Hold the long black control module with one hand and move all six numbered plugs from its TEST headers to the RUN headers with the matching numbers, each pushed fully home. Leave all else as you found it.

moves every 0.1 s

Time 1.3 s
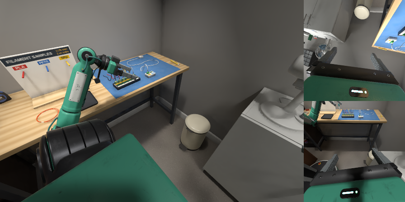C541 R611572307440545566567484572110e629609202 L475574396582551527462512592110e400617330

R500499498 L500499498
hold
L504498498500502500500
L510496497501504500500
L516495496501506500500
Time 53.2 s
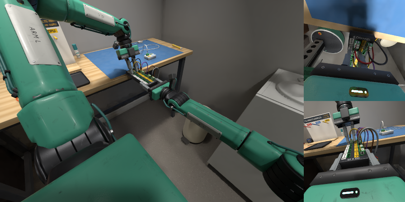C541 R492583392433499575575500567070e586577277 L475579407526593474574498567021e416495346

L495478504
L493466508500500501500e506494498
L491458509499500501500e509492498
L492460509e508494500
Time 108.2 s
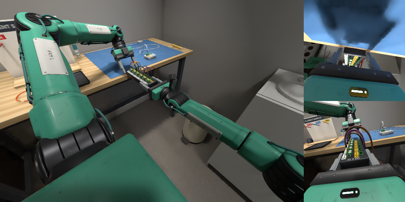C541 R492583392434498575575500566070e586577277 L469583418540579455575500566076e410520359

L509502488
L507500490
L504499494
L501498497500500500460
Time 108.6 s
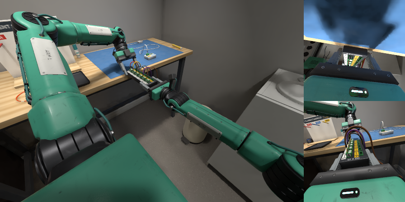C541 R492583392434498575575500566070e586577277 L472584415540580455575500566076e409520358

L500498499500500500460
L500498499500500500460
L501498499500500500490
L500498499500500500490
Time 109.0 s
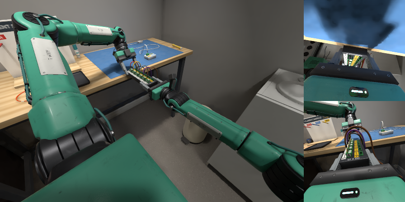C541 R492583392434498575575500566070e586577277 L472584415540579455575500566070e410520358

L500498499500499500490
hold
hold
hold
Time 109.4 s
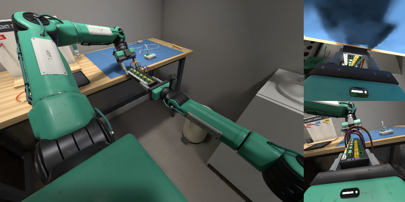C541 R492583392434498575575500566070e586577277 L472584415540579455575500566070e410520358

hold
hold
hold
hold
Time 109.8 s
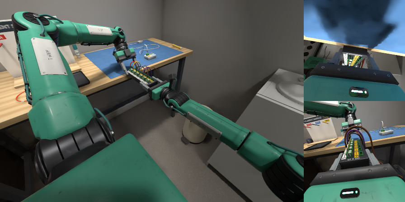C541 R492583392434498575575500566070e586577277 L472584415540579455575500566070e410520358

R499499497500500500514
hold
hold
hold
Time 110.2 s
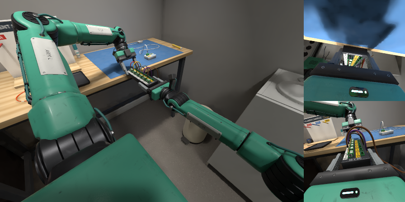C541 R491583392434498575575500566084e585578277 L472584416540580455574500567070e410520358

R503499495
R508499489
R515500480 L501493496
R521501473 L503484494
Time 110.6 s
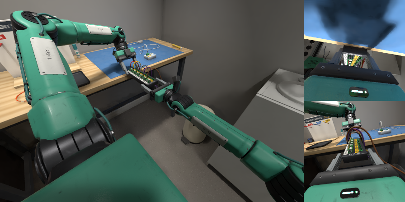C541 R496583387434499575575500566084e590584273 L473583415540580455574500567070e410519358

R523500466 L505473493500498499500e502488496
R523500462 L505465493499494499500
R520500461e520528470 L504461494499489499500
R517500461 L502460496499485499500
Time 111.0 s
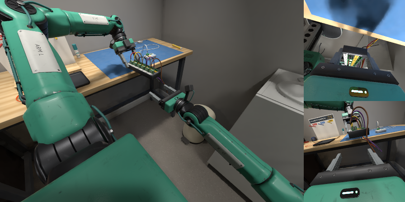C541 R506584372434498575575500566084e598602260 L474569413546580460566500575070e408513353

R513499466 L502458497499483499500
R509499476 L503458497499483499500e498478481
R505498486 L501461499499483499500
L496466502500483500500
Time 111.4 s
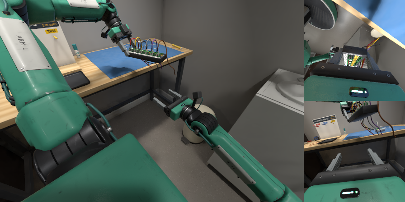C541 R510584363434498575575500566084e602609252 L475552414555579473544501590070e406502345

L489473508500483500500
L480481513500484499500
L472489520500485499500
L464495525500484499500e497502499
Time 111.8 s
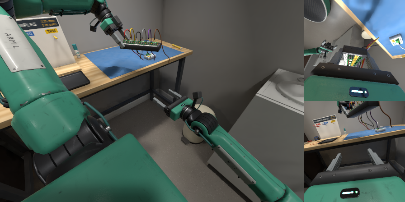C541 R510584364434498575575500566084e603608252 L465546421559579487521501598070e404499339

L460498528499483499500
L459498529500482500500
L458498530500482500500
L458498530500482500500
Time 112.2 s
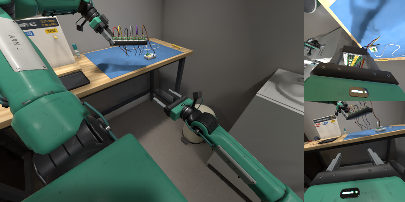C541 R510584364434498575575500566084e603608252 L449546432561579500497502600070e403501339

L458499529500482499500e501507508
L458499529501482500500
R500499498 L460499527501483500500
L464500525501485500500
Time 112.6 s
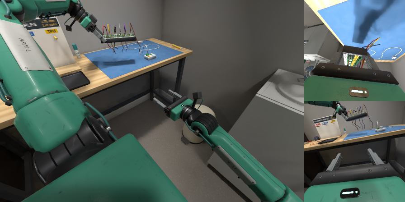C541 R510584363434498575575500566084e603608251 L430547446558580518468502595070e403504343

L472504519501487500500
L482512512500488500500
L491523505500488499500
L498533500501488499500
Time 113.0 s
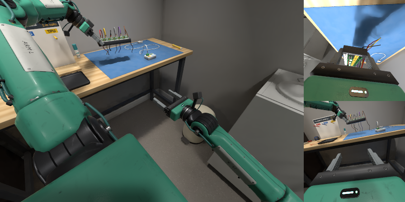C541 R510584363434498575575500566084e603608251 L423555452553580528451502587070e402507344

L501541496501488500500e492498490
L503546495501488500500
L504544494500488499500
L505536493500489499500
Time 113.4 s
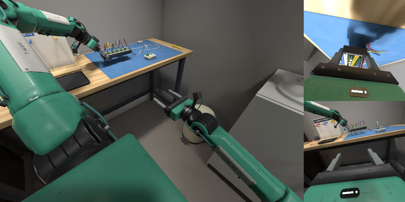C541 R510584363434498575575500566084e603608251 L424575450547580537436503577070e399506340

L510524488501493500500
L517513480501497500500
L522507473
L524503471
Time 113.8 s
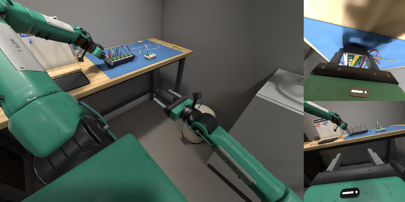C541 R510584363434498575575500566084e603608251 L432581442545580540432502573070e399502335

L522502474
L517502480
L512503486
L508504491
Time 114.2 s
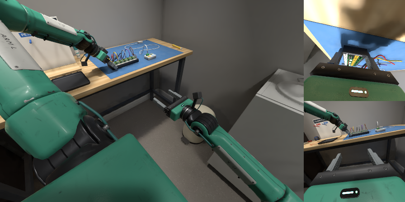C541 R510584363434498575575500566084e603608251 L439584435545580540432502573070e399497331

L504502494
hold
hold
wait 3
R500500499
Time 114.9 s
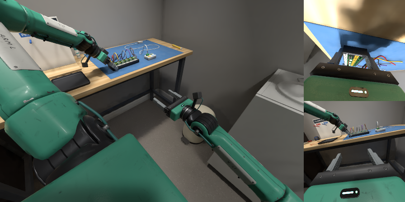C541 R510584364434498575575500566084e603608252 L439584434545580540432501573070e399497330

hold
R500499499
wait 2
L500498499
hold
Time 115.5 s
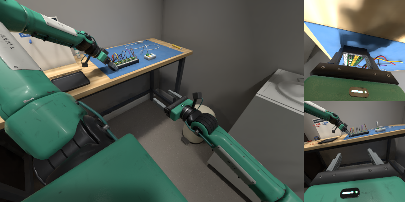C541 R510584364434498575575500566084e603608252 L439584434545580540432502573070e399497330

hold
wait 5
L500498498500500500510
L500498498500500500508
hold
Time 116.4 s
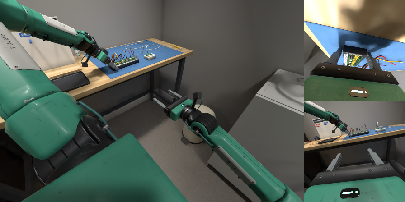C541 R510584364434498575575500566084e603608252 L439584434545580540432502573079e399497330

L500499499
L499498499
L496493496
L493487492
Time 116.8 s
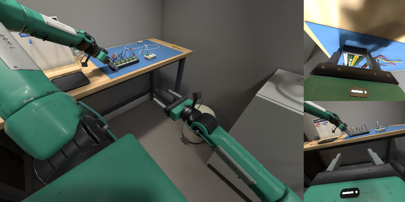C541 R510584364434498575575500566084e603608251 L439583433545580540432502573078e399497329

L490480489501500500500
L488476488
L488471489
L490468490
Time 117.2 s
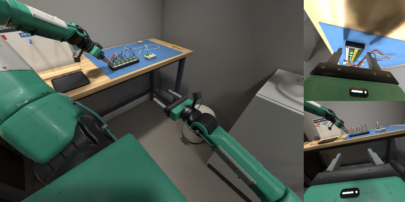C541 R510584364434498575575500566084e603608252 L434574429545580540432501573078e398493322

L492468491
L493471492
L494475494
L496480495
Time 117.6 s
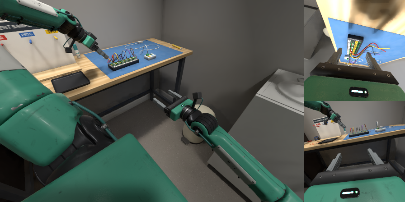C541 R510584364434498575575500566084e603608252 L431562426545580540432501573078e398489316

L497485496
L498489497
hold
hold
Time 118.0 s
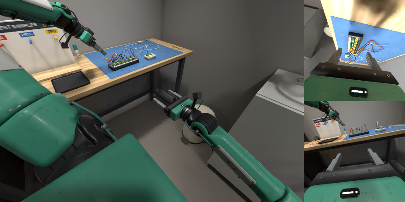C541 R510584364434498575575500566084e603608252 L430557426545580540432501573078e398487314

hold
hold
hold
hold
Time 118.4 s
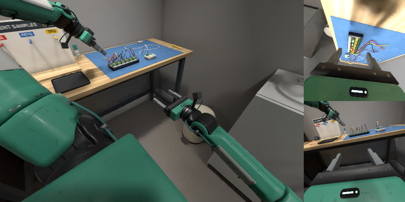C541 R510584364434498575575500566084e603608252 L430557426545580540432501573078e398487314

hold
hold
hold
hold
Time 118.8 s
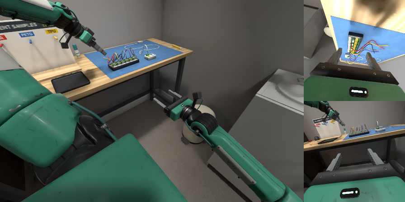C541 R510584364434498575575500566084e603608252 L430557426545580540432501573078e398487314

done
